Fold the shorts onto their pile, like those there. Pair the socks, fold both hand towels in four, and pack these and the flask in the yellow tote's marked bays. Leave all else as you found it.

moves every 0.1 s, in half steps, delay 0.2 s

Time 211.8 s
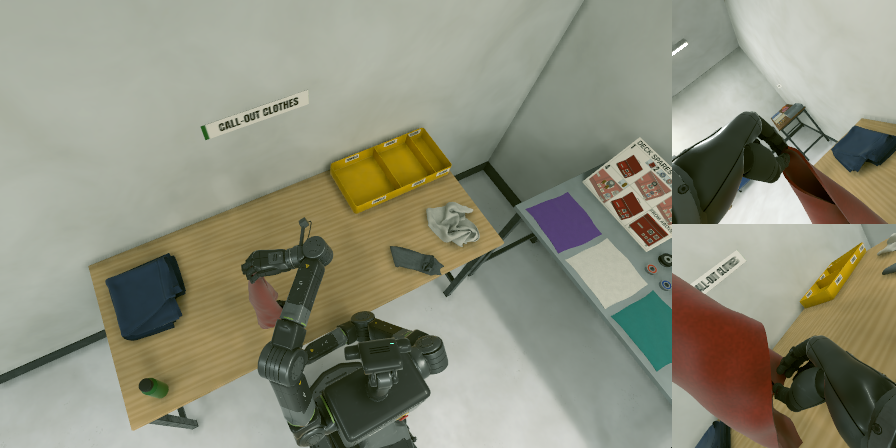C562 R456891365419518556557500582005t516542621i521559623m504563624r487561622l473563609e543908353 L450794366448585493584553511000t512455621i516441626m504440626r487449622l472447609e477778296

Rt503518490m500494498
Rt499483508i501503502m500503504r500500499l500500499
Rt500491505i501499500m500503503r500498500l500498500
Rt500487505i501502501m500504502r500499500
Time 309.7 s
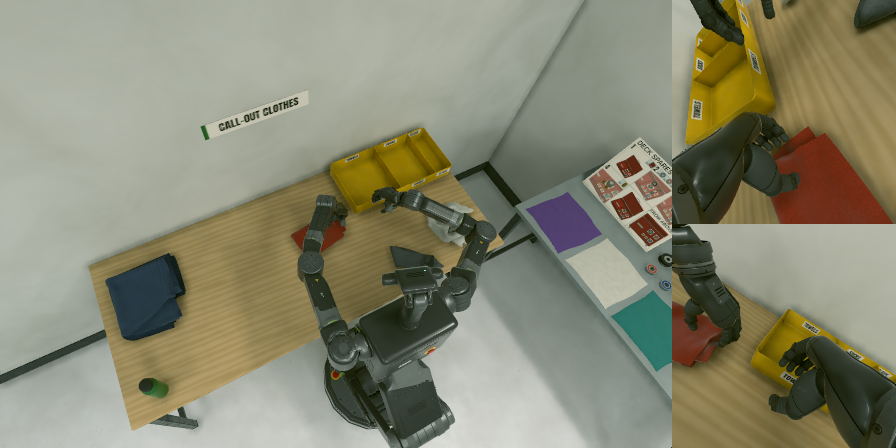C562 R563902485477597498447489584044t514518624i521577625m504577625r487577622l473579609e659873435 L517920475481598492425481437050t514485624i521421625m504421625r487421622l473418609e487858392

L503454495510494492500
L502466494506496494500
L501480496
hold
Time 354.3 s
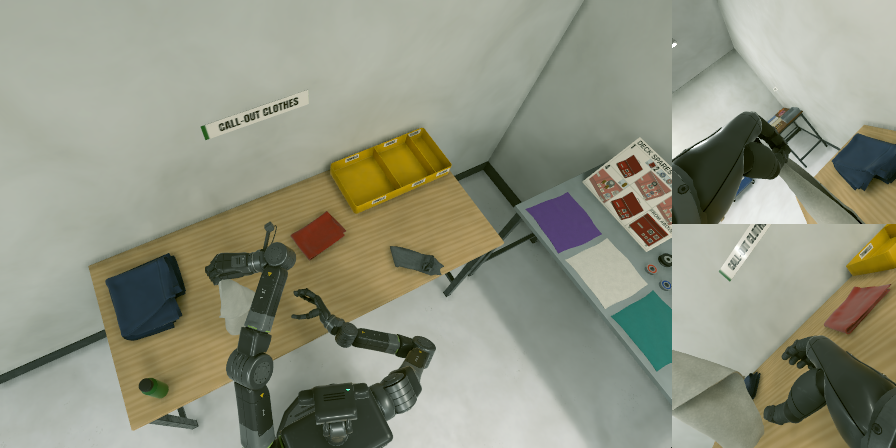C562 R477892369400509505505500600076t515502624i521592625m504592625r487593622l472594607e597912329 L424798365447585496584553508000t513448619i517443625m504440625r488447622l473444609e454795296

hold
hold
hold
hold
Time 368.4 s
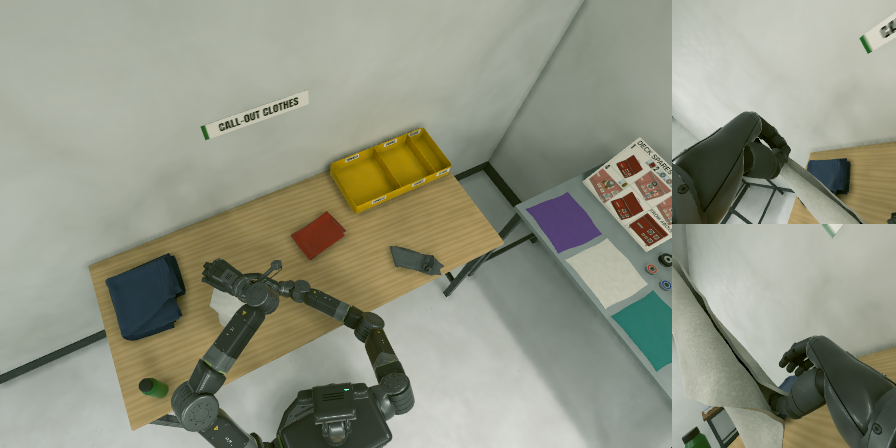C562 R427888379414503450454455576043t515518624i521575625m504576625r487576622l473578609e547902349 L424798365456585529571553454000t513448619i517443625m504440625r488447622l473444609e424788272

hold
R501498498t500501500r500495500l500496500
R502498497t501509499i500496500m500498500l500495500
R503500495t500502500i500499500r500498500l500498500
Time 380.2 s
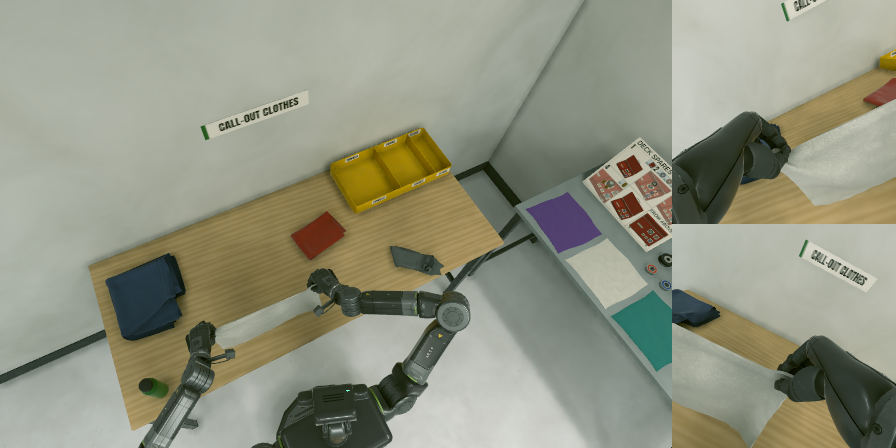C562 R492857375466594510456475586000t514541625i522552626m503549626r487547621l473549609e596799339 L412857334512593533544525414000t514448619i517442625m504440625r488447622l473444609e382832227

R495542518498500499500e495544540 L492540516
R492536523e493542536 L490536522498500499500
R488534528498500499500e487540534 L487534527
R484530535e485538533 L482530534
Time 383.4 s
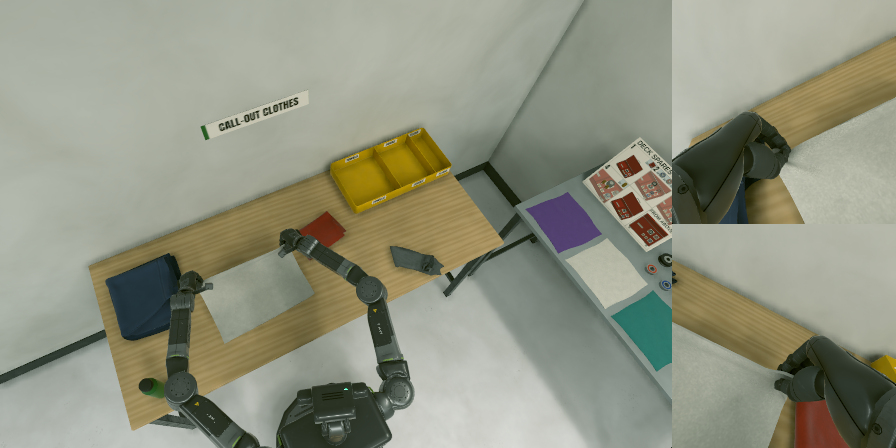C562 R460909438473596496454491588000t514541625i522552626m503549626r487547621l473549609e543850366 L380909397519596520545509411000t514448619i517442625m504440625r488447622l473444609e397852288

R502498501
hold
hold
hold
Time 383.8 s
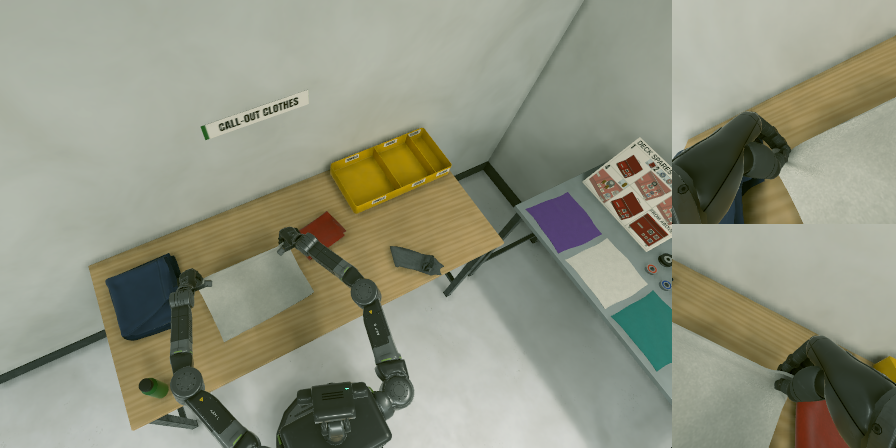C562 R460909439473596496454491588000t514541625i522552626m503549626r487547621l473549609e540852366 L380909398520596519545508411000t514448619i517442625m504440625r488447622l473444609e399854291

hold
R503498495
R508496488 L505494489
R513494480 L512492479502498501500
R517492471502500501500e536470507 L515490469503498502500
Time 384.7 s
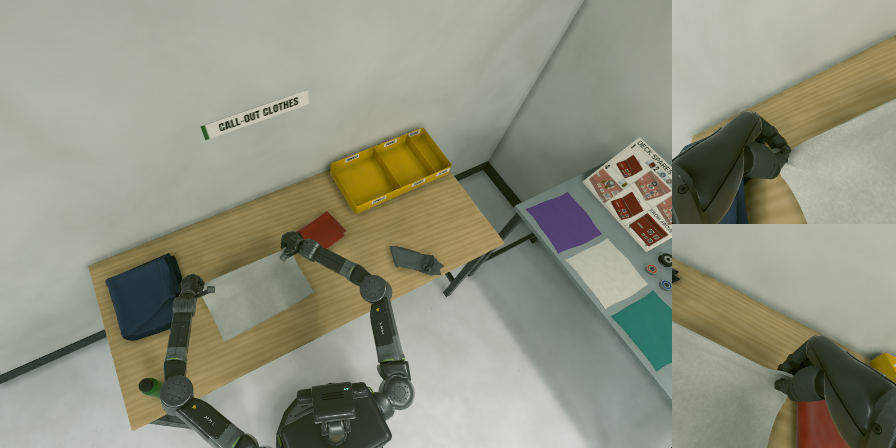C562 R463908431472596498454489588000t514541625i522552626m503549626r487547621l473549609e551844367 L383908390519596521546511412000t514448619i517442625m504440625r488447622l473444609e392848281

R526500450502500501500e543482500 L526498450502502501500
R527500453503500502500e549500502 L525500452502502501500
R527504453 L525504452503500502500
R527508453502500501500 L525506452
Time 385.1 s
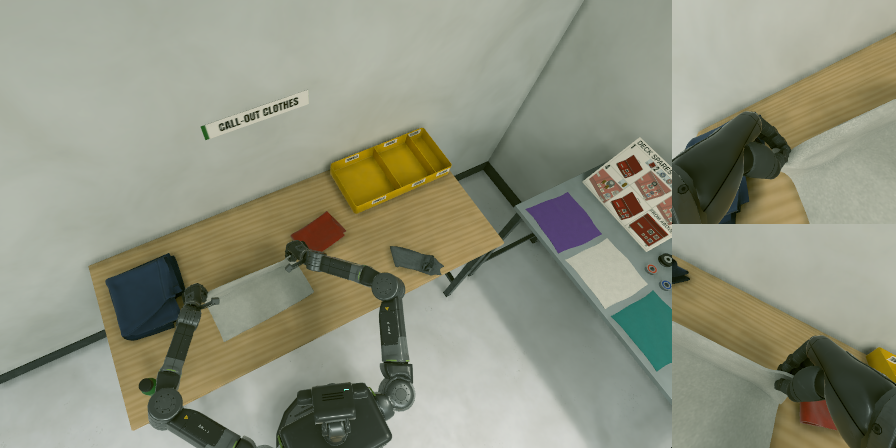C562 R468909422471596500455486588000t514541625i522552626m503549626r487547621l473549609e561839367 L388908380518596523545513412000t514448619i517442625m504440625r488447622l473444609e387843271

R523508455503500502500 L524508453503500502500
R523512458 L524510456
R520512463502498501500 L521512461503500499500
R515510469502498501500 L517508468503500499500
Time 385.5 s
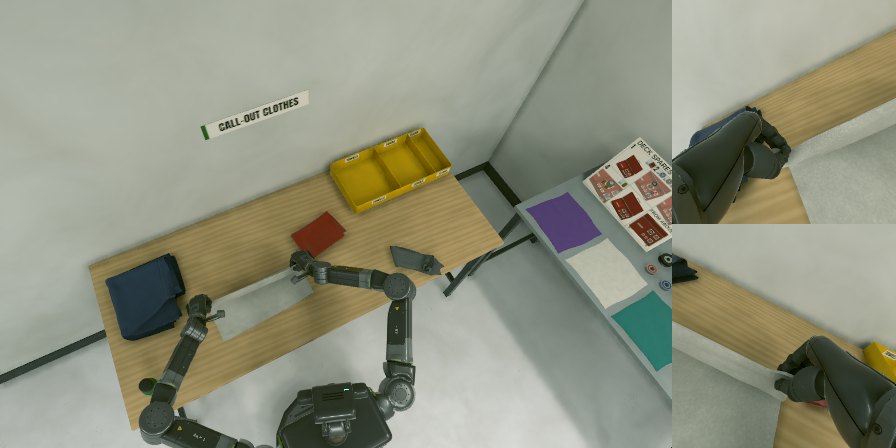C562 R474911411470595502455484588000t514541625i522552626m503549626r487547621l473549609e570841367 L394910370516595526545516412000t514448619i517442625m504440625r488447622l473444609e383844263

R513508477502500501500 L513508477
R509502487 L509504487
hold
hold
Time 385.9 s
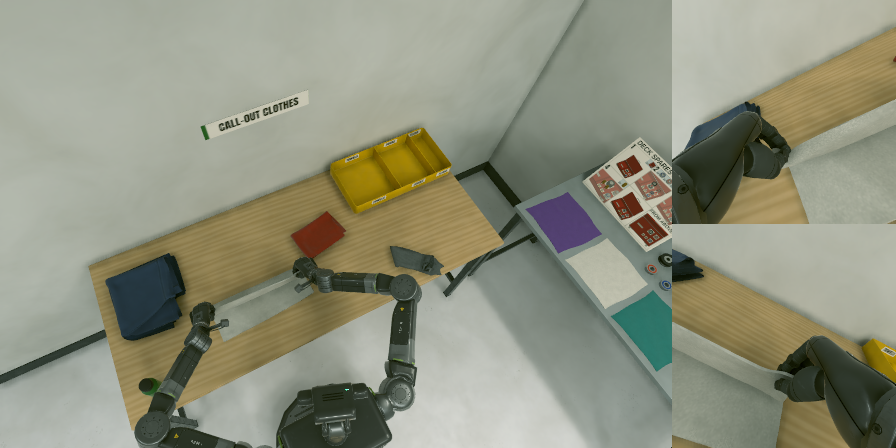C562 R476913408469595503455482588000t514541625i522552626m503549626r487547621l473549609e574843367 L396912366516595527545517413000t514448619i517442625m504440625r488447622l473444609e382846258

hold
hold
hold
hold
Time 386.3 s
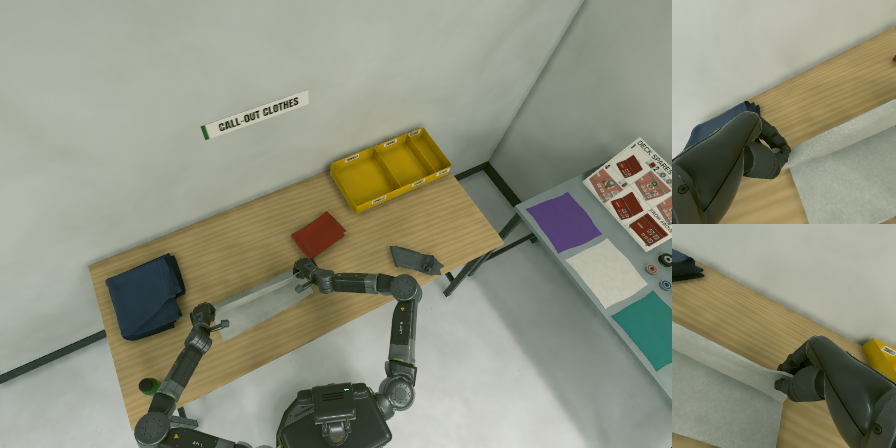C562 R476913408469595503455483588000t514541625i522552626m503549626r487547621l473549609e574843367 L396912366516595527545517413000t514448619i517442625m504440625r488447622l473444609e382846258

R504500493504500501500 L504500491502500504500
R508504488506500502500 L508504481506498506500
R511510483509498501500 L513510473507498507500
R513512480512498503500e518518498 L517514468509496508500e493522474
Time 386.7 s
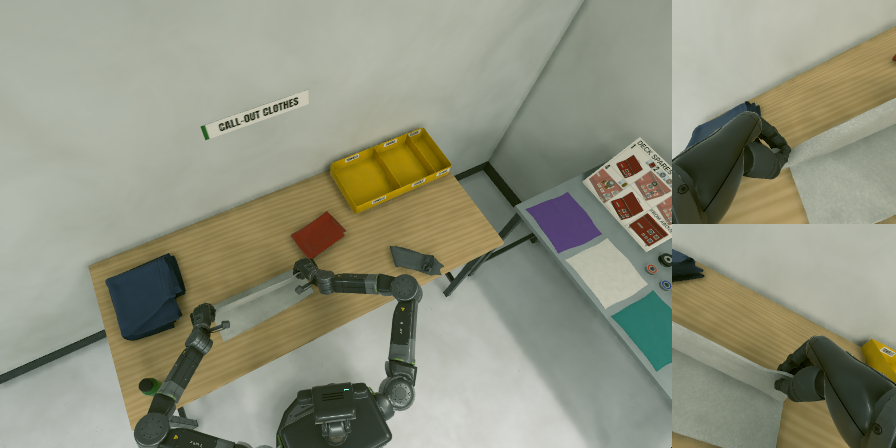C562 R477914406469595506455480587000t514541625i522552626m503549626r487547621l473549609e575845367 L397913364513595529546520413000t514448619i517442625m504440625r488447622l473444609e381847256

R514516476514498504500 L519518464511496509500e494526472
R515518474515498503500 L520520463511496512500
R517522475517498504500 L519524464511496512500
R515524477517500504500 L517526468511496512500l500501500
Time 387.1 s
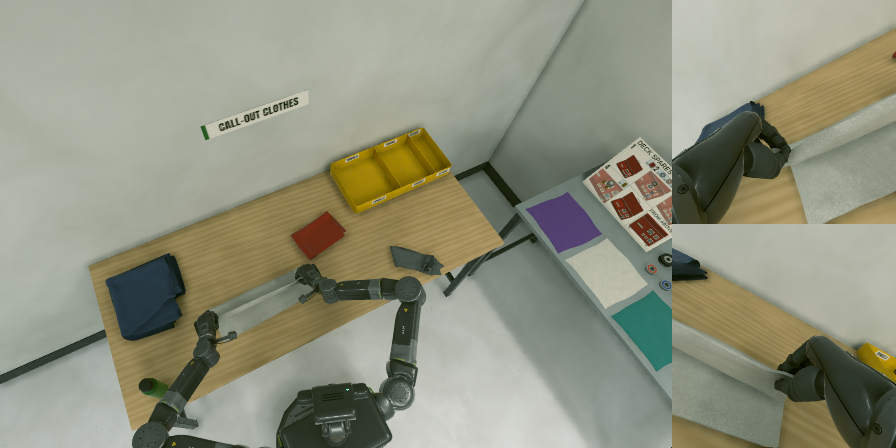C562 R479917402467593514454471584000t514541625i522552626m503549626r487547621l473549609e579850366 L400916358506593535546529416000t514448619i517442625m504440625r488447622l473444609e380853250

R514528478518500502500 L515530469511496512500
R514528478516500501500 L517532471510496514500
R513530480513502502500 L515532474508496513500
R511528483513502502500 L513528480508496510500
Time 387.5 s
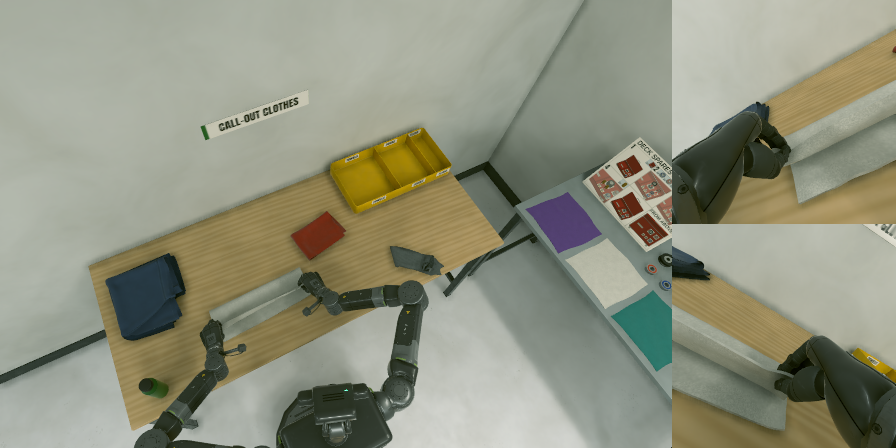C562 R481923398466590525454460580000t514541625i522552626m503549626r487547621l473549609e583858365 L403923352497590543545539420000t514448619i517442625m504440625r488447622l473445609e380861246

R510526485512500501500 L511526483506496509500
R507518490509500501500 L508520488504496508500
R506508494 L504510493e501506506
L502502497502500501500e499498504
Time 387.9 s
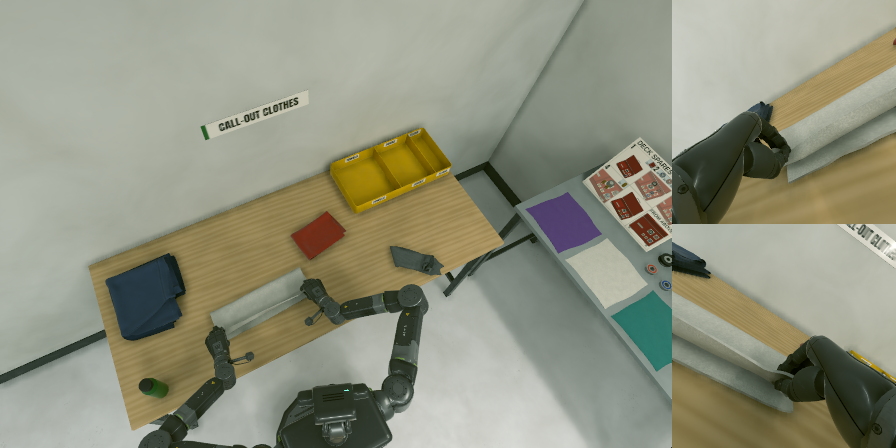C562 R483928395465587533455453576000t514541625i522552626m503549626r487547621l473549609e583865364 L405928348489588547545547424000t514448619i517442625m504440625r488447622l473445609e381867246

R503500499e496494502
L498496499
hold
Ri496475488
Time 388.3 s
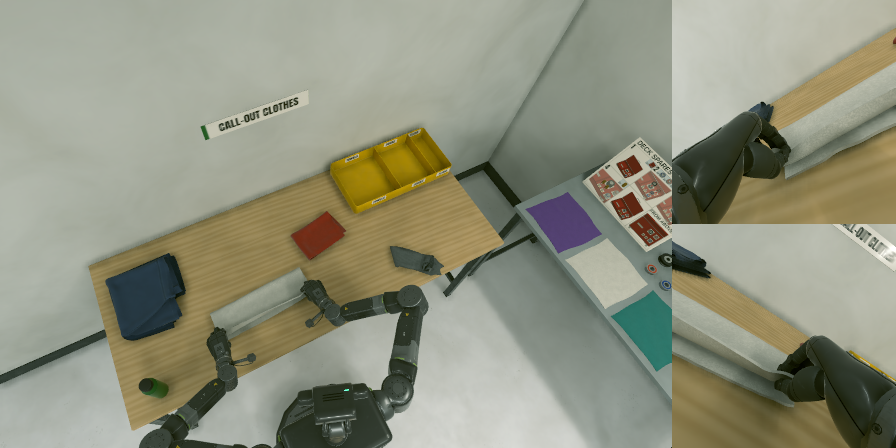C562 R483929395465588533455453576000t514541625i522552626m503549626r487547621l473549609e583865364 L405929348489587548544547424000t514448619i517442625m504440625r488447622l473445609e381866247

Rt504531484i497481492m502492495r500502501l499503500 Lt504485492i502518493m501509496r500499500l500499500
Rt502512494i498495497m501501497r500506501l499506500 Lt502502501i503509497m500506498r500498500l500497500
Rt501498499i499504499m501507499r500508500l499508500 Lt501514505i502502500m500503500r500497500l500496500
Rt501497499i499506499m501507499r500507500 Lt500515505i501501500r500497500
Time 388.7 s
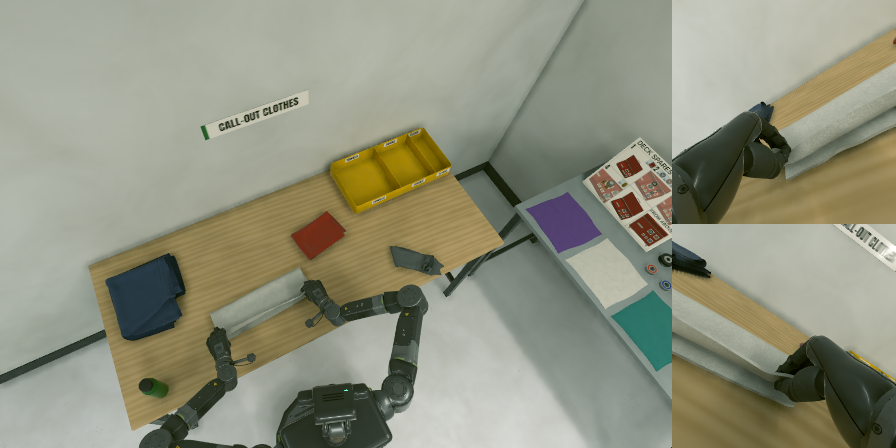C562 R483929395465588533455453576000t514540625i522552626m503550626r487550622l472552609e583865364 L405929348489587547545547424000t515449619i519442625m504440626r488446622l473444609e381866247

Ri500506499m501505500l500505500 L501498498t499515505m500502500
Ri500504499l501503500 Li501500500
Ri501500500m500500501 Lt499506501
Rt500498500i500501500m500501500r500502500l500502500 Lt499506500i500498500m500498500r500498500l500498500
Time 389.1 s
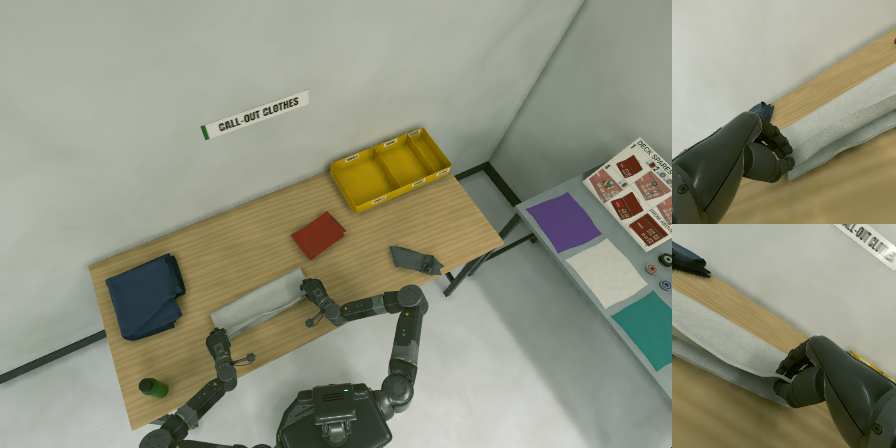C562 R483929395465588533455453576006t515537624i521558625m504557625r487557622l472559609e583865364 L405929348489587547545547424006t515464625i521443625m504444625r488443622l473441609e381866247

Ri500500501l500502500 Li500498500
Ll500498500
Rr500501500
Rt500498500i500502499m500503500r500503500l500502500 Lt500504500i500498500m500497500r500498500l500497500
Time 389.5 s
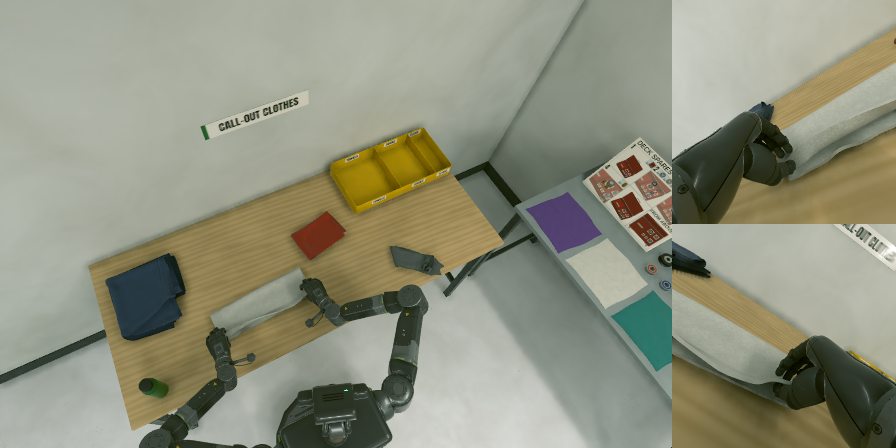C562 R483929395465588533455453576009t515535624i521559626m504558625r487559622l473561609e583865364 L405928348489587547545547424011t515467625i521442625m504442625r488441622l473439609e381866247

L502498497
R502496497t500497501i500503500m500503501r500503500l500503500 Lt500505500i500497500m500497500r500497500l500497500
R503494495t500497500i500503500m500503500r500503500l500503500 L503496495t499505500i500497500m500497500r500497500l500498500
R503494495t500496500i500503500m500503500r500503500l500503500 L503494495t499506500i500496500m500497500r500496500l500497500
R503494495i500503500m500503500r500503500l500503500 L503494495t499506501m500497500l500497500
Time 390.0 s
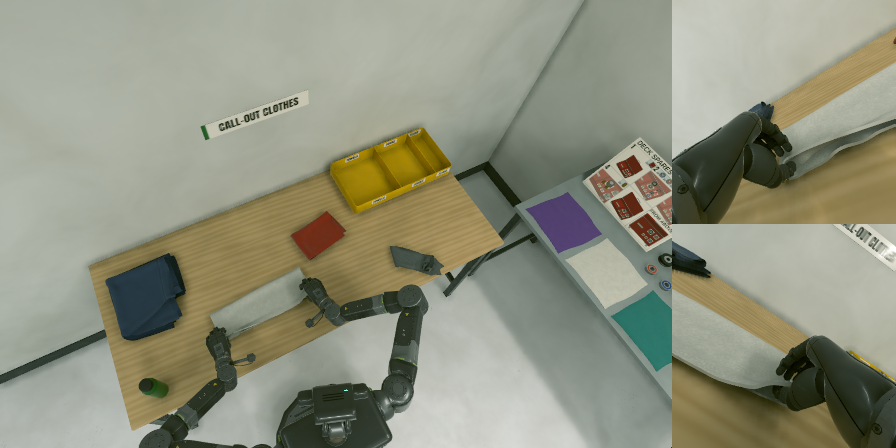C562 R483928395465588533455453576014t515532624i521561625m504561625r487562622l473564609e583864364 L405928348489587547545547424016t515470624i521439625m504439625r488438622l473436609e381866246

R503496495t500497500i500503500m500503500l500503500 L503496495t500505500i500496500m500497500r500496500l500496500
R503496495t500497500i500503500m500503500r500503500l500503500 L503496495t500501500m500497500l500497500
R503496495i500503500 L503496495t501499500i500497500m500497500r500497500l500497500
Rt500496500i500504500m500503500r500504500l500504500 L504494498t501499500i500497500m500497500r500497500l500497500
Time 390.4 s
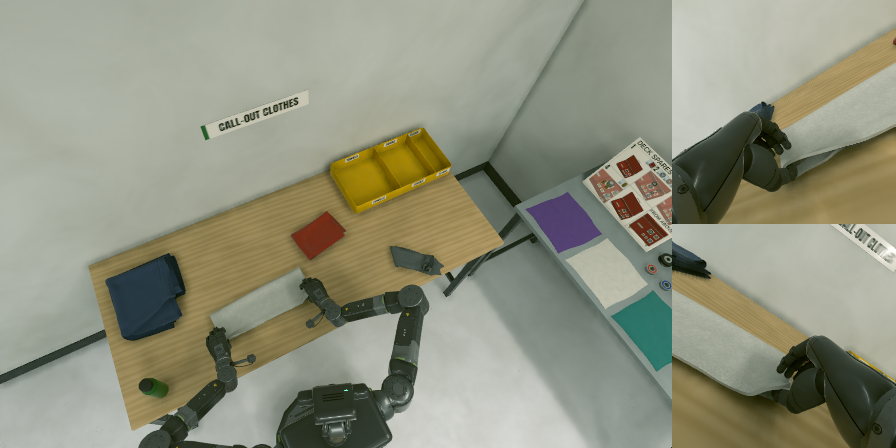C562 R484928394465588533455453576022t515529624i521565625m504565625r487565622l473568609e584864364 L406928347489587547545547424027t514476624i521435625m504435625r488434622l473432609e381866246

R502496497m500503500l500503500 L504494498t500501500i500497500m500497500r500497500l500497500
R503496495t500496500i500504500m500504500r500504500l500504500 L502496497t500502500i500496500m500496500r500496500l500497500
R503494495 L503496495i500498500m500498500r500498500
R504492493t500497500i500502500m500503500r500503500l500503500 L506494492t500502500i500498500m500498500r500498500l500497500
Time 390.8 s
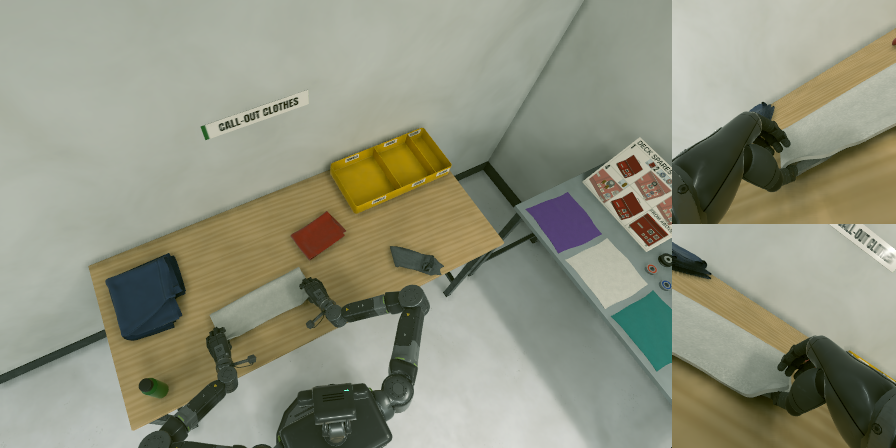C562 R484927393465588533455453576031t515524624i521570625m504570625r487570622l473572609e584864364 L406927347489587547545547424031t515476624i521430625m504430625r488429622l473428609e380866245

R506492492i500501500 L506492492l500498500
Li500499500
hold
hold
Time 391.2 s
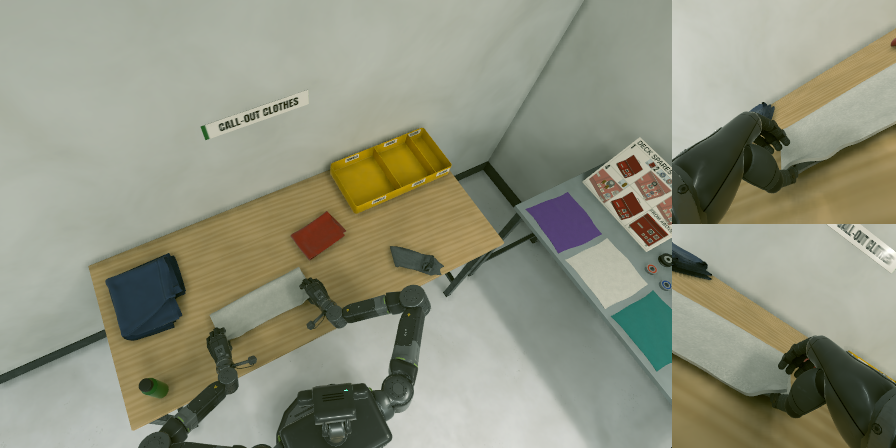C562 R485926392465588533455453576036t515522624i521572625m504572625r487573622l473575609e585864364 L407927345489587547544547424035t515478624i521428625m504428625r488428622l473425609e380865244

L501498498
hold
hold
hold
L504496498
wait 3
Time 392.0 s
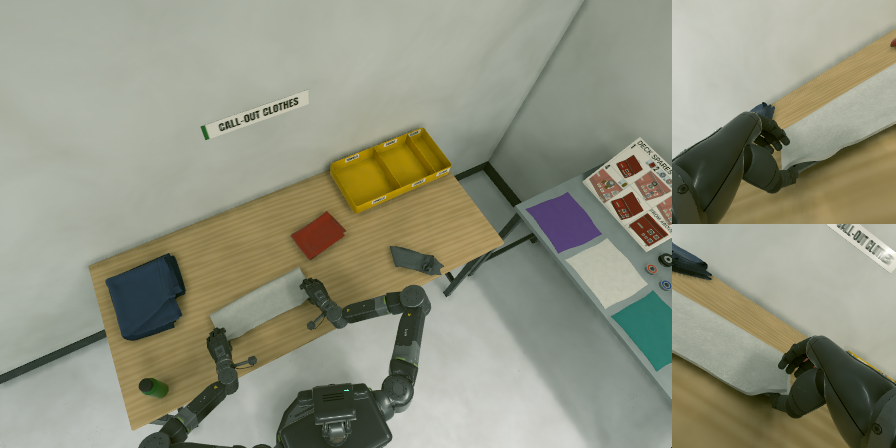C562 R485927392465588533455453576036t515521624i521572625m504573625r487573622l473575609e585864364 L407926345489587547545547424035t515478624i521428625m504428625r488427622l473425609e380865244

R506498487t500499500i500502500m500501500r500501500l500501500 L505498489t500502500i500498500m500498500r500498500l500499500
R512498479t500497500i500503500m500503500r500503500l500503500 L512498479t500503500m500497500l500498500
R515496474 L513496473500502500500t500503500i500497500m500497500r500497500l500497500
R517494475497500501500t500497500i500502500m500502500 L514494476497506501500
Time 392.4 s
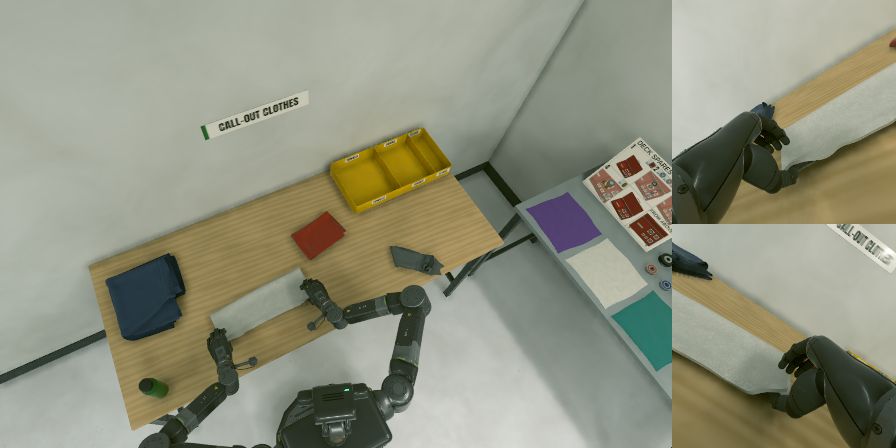C562 R486927390465588533455453576039t514520624i521574625m504574625r487574622l473576609e586864363 L408927343489587547545547424038t515480624i521427625m504426625r488426622l472424609e380866243

R515486481489498498500 L508486481488514499500t500503500i500497500m501497500r500497500l500497500
R511476488484498494500i500501500m500501500r500501500l500501500e512464501 L503474488484522499500
R508468496484498494500e506458502 L500468493482526498500t500503500i500497500m500497500r500497500l500497500
R508466498484498494500e510458499 L499468494482526498500
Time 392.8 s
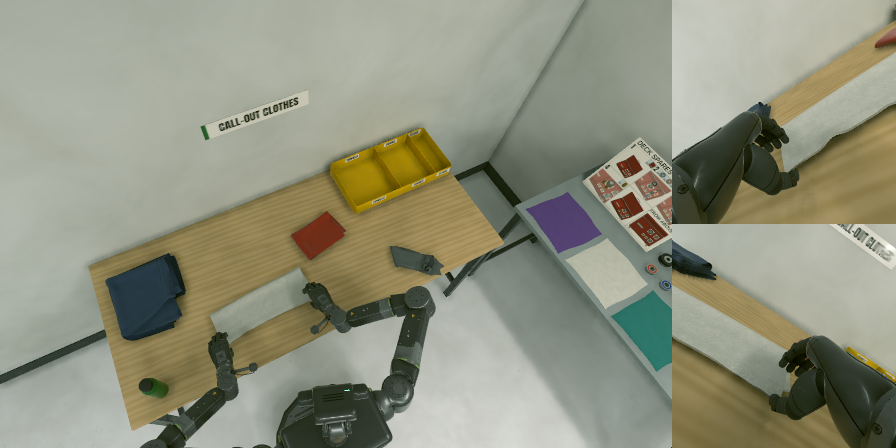C562 R489923386467591526454460579044t514518624i521576625m504576625r487576622l473578609e589861362 L410923339495591541535540415045t515483624i521423625m504423625r488423622l472420609e379862238

R509470501486500496500 L497474498487528501500
R506472502492500497500 L496478499492530504500
R508476503494500498500 L494482498492532504500
R508476503494498498500 L494482501492532504500t501501500
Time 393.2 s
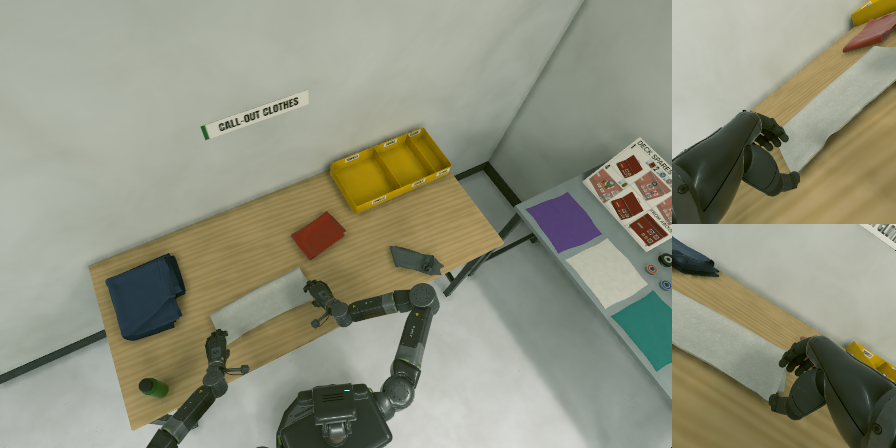C562 R490918386469593519453468582044t514518624i521576625m504576625r487577622l473579609e591854362 L409919338500594533519533407048t514484624i521421625m504421625r488421622l472419609e379854234

R508478503494498498500 L494484501495532504500
R507478504494500498500 L493484503495532504500t500501500i500499500m500499500r500499500l500499500
R508478506494500498500 L493486503492532504500
R508478506495500497500 L494486506492530504500t500501500e509428537
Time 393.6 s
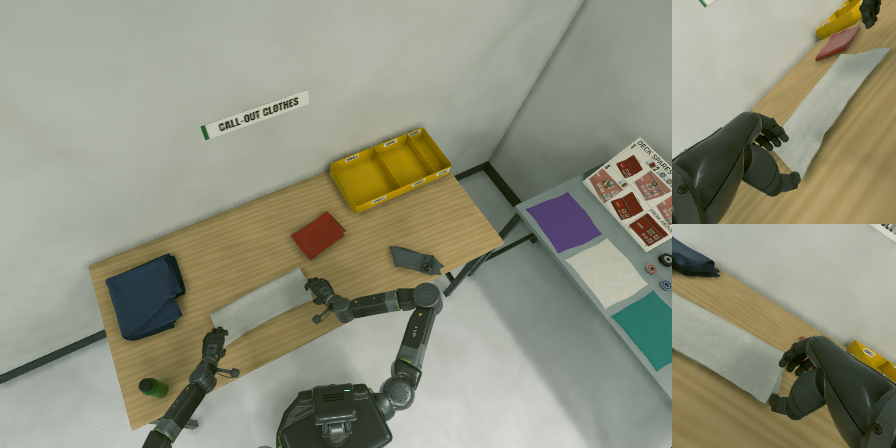C562 R492914387470594514452472583044t514518624i521576625m504576625r487577622l473579609e593850361 L408916339505596528495529404049t515485624i521421625m504421625r488421622l472419609e379847234

R509482504495500497500 L495488504495524504500e509440533
R506488502e503490499 L493490503498518503500e509456525
R506490502497500501500e504488498 L492494504498512503500
R503488502497500501500e504490498 L494492506498512503500
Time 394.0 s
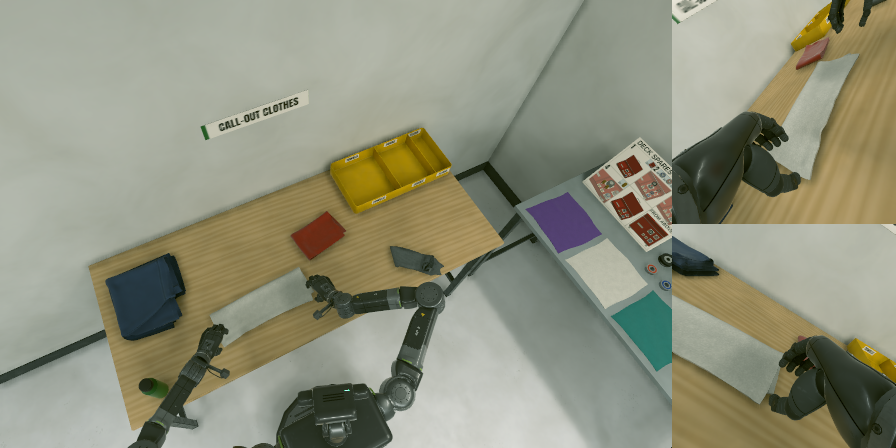C562 R493911388472595511451476584044t514518624i521576625m504576625r487577622l473579609e595847361 L407914339507597524477525406050t515486624i521421625m504420625r488420622l472418609e381835240

R505488503497500498500e504488498 L496494502496516502500
R508486503495500497500 L491490503496524502500
R508482506494500498500 L488490507495530504500t500501500i500499500m500499500r500499500l500499500
R510480507494500498500 L488490511495532504500
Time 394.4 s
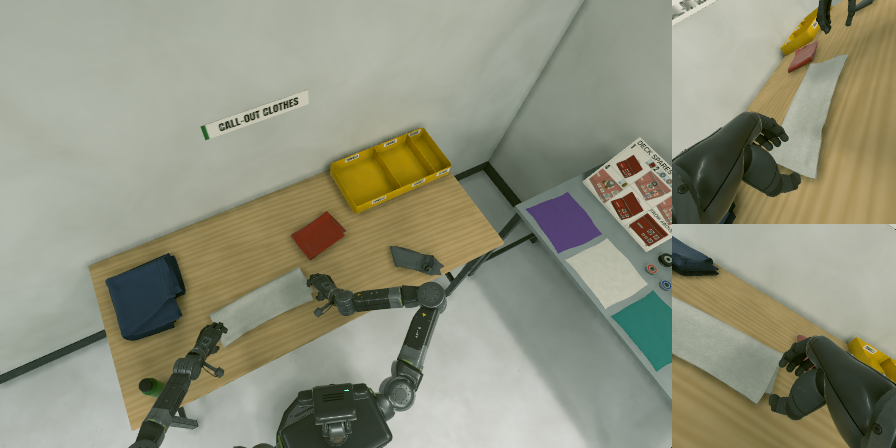C562 R494908389472596508451479584044t514518624i521576625m504576625r487577622l473579609e595844360 L405913341508598520466522409050t515486624i521421625m504420625r488420622l472418609e379841239

R512482508494500498500 L487490516495532504500
R512484511494500498500 L484490516494532506500
R512484511494498498500 L483490518494532506500i500499500r500499500
R512484511494498498500 L482492519494530506500
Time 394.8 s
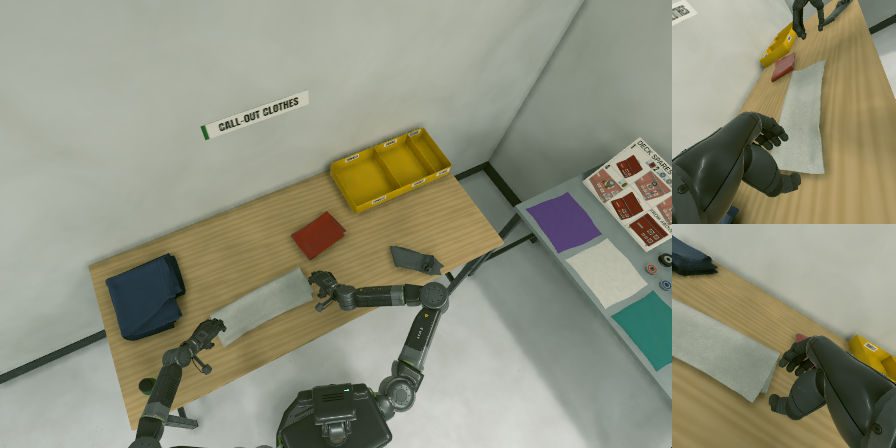C562 R496905390474596504451483585044t514518624i521576625m504576625r487577622l473579609e597841359 L401911344509599514444517419052t515487624i521420625m504420625r488419622l472417609e379847245

R511486509494500498500 L482494519495530504500t500501500m500499500l500499500
R511486509 L482496519495528504500
R509490508496500499500 L484496516495524504500
R508492506 L488496514495518504500
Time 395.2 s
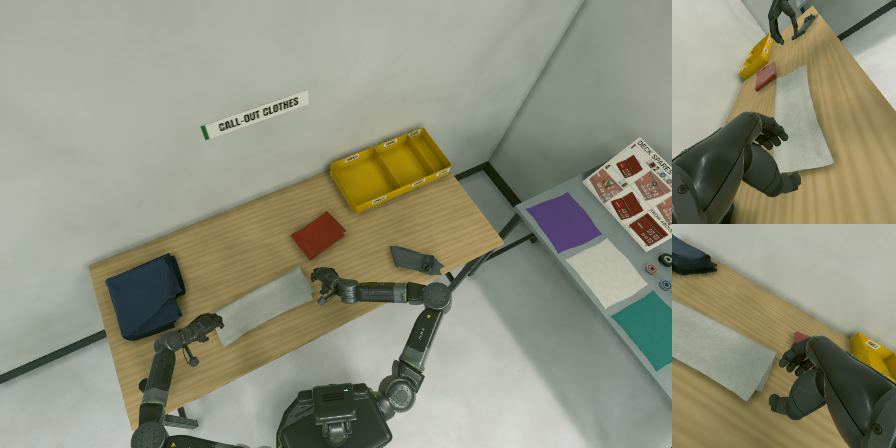C562 R498902393475597499450487586044t514518624i521576625m504576625r487577622l473579609e598839358 L397911348508599508426511434053t515487624i521419625m504419625r488419622l472416609e381849255

R507494504498500499500 L492496512496512502500
R504496501498500499500 L497498505499506502500
hold
L499498497
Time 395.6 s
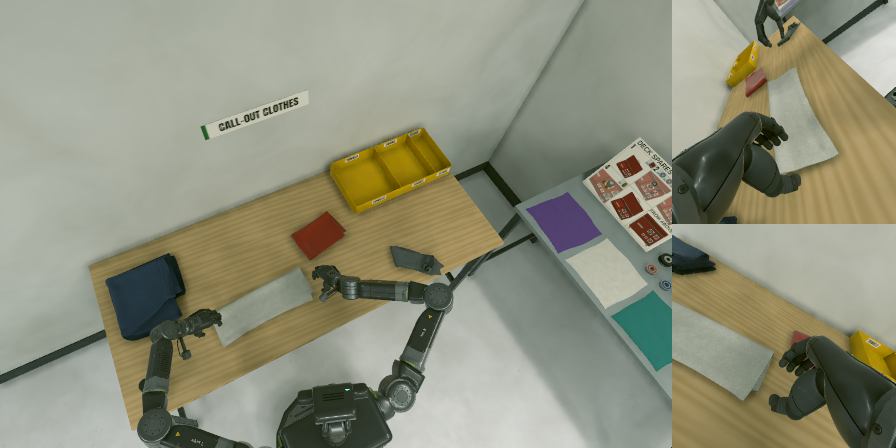C562 R499902394475597497450490586044t514518624i521576625m504576625r487577622l473579609e599838358 L395910350507600505421509440054t515487624i521419625m504419625r488419622l472416609e383849262

hold
R497500498501500498500
R490508493502500497500 L501498498
R482516488503500495500t501502500i500499500m500499500r500499500l500499500e472498513
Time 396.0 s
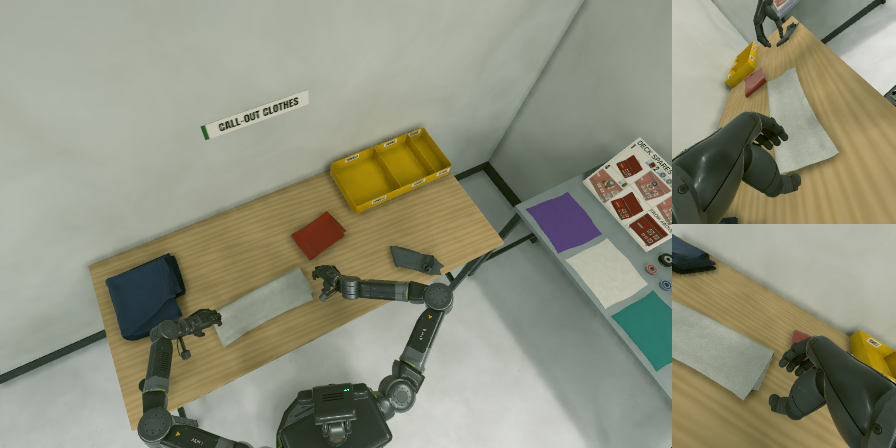C562 R499902394476597498450489586044t514518624i521576625m504576625r487577622l473579609e599838358 L395910350507600505421509440054t515487624i521419625m504419625r488419622l472416609e383849261

R474526481504502493500t501506500i500497500m500498500e461498519
R470532480506502492500t501501500i499500500m500499500r500498500l500498500 Le501496503
R468540479507502490500i500499500m500499500
R470542480508502488500t500501500r500498500
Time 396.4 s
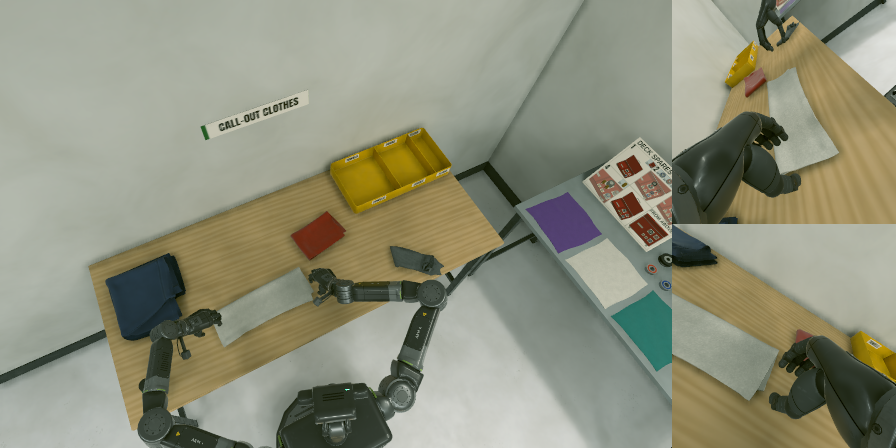C562 R493908390481598501450489586040t515520624i521575625m504575625r487575622l473577609e591838361 L395910350507600505421509440054t515487624i521419625m504419625r488419622l472416609e383849261

R472546481508502488500t500506500i500497500m500498500
R475548483508500488500t500499500i500501500m500499500l499498500
R480548487508500488500t500505499i500497499m500497499r500499500
R486548488507502490500t500498500i500499500m500499500
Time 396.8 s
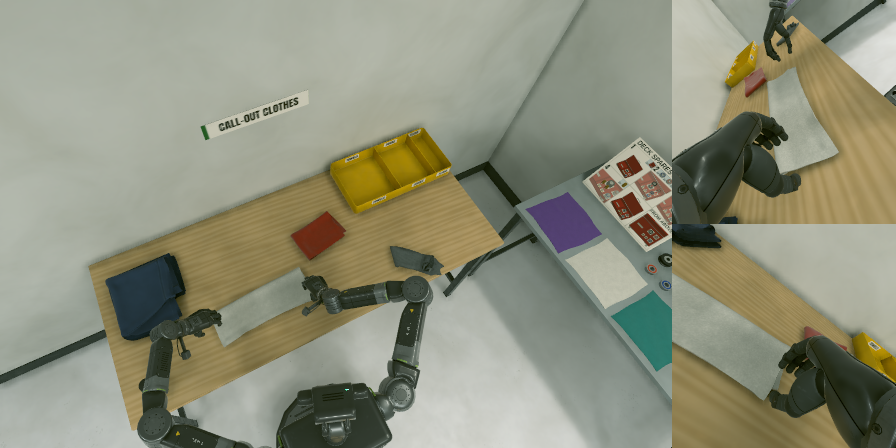C562 R488919387490599507449489586037t515522624i521574625m504574625r487574622l472576609e580842365 L395910350507600505421509440054t515487624i521419625m504419625r488419622l472416609e383849261

R491546492504502493500e466522508
R494540494e475518505
R498532496501500498500
R499522497
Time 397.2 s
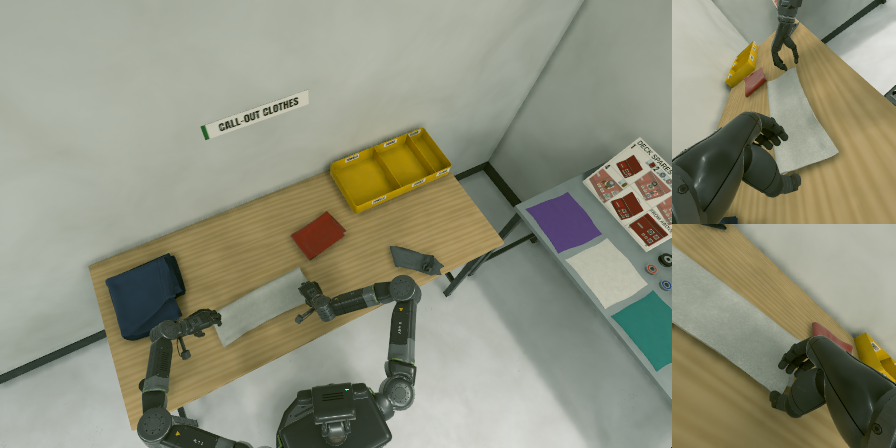C562 R486927386494599509450489586036t515521624i521572625m504573625r487573622l472575609e572847367 L395910350507600505421509440054t515487624i521419625m504419625r488419622l472416609e383849261

R501510498
hold
hold
hold
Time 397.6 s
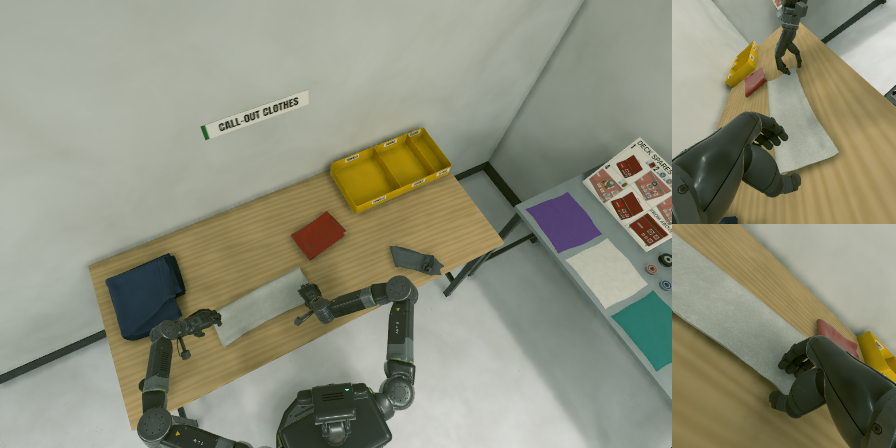C562 R485930386495599510450489586037t515521624i521572625m504573625r487573622l472575609e571849368 L395910350507600505421509440054t515487624i521419625m504419625r488419622l472416609e383849261

R501502498
R501506498
R503510499
R503510499
hold
